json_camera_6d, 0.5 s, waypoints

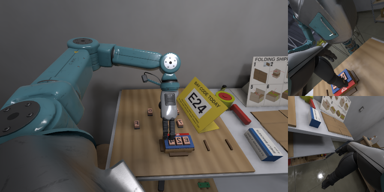R 535 386 275, 0 76 65, 76 -42 49, 96, tips 15 -12 123, 21 106 124, 4 106 125. L 78 111 462, 2 76 65, -4 -65 76, 80, tips 15 1 125, 21 -94 126, 4 -94 125. Base. Head 49 41. Camera 555, 0 -76 -65
{"right": {"position": [0.535, 0.386, 0.275], "rotation": [-0.650, -0.495, 0.576, 0.760, -0.424, 0.493], "gripper": 0.096, "thumb": [0.015, -0.012, 0.123], "index": [0.021, 0.106, 0.124], "middle": [0.004, 0.106, 0.125]}, "left": {"position": [0.078, 0.111, 0.462], "rotation": [-0.999, 0.042, -0.022, -0.044, -0.649, 0.760], "gripper": 0.080, "thumb": [0.015, 0.001, 0.125], "index": [0.021, -0.094, 0.126], "middle": [0.004, -0.094, 0.125]}, "base": [0.000, 0.000, 0.000], "head": [0.863, 0.710]}

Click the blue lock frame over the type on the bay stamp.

{"right": {"position": [0.535, 0.386, 0.275], "rotation": [-0.650, -0.495, 0.577, 0.760, -0.423, 0.493], "gripper": 0.096, "thumb": [0.015, -0.012, 0.123], "index": [0.021, 0.106, 0.124], "middle": [0.004, 0.106, 0.125]}, "left": {"position": [0.056, 0.107, 0.460], "rotation": [-0.999, 0.037, -0.025, -0.043, -0.646, 0.762], "gripper": 0.080, "thumb": [0.015, 0.001, 0.125], "index": [0.021, -0.094, 0.126], "middle": [0.004, -0.094, 0.125]}, "base": [0.000, 0.000, 0.000], "head": [0.862, 0.710]}
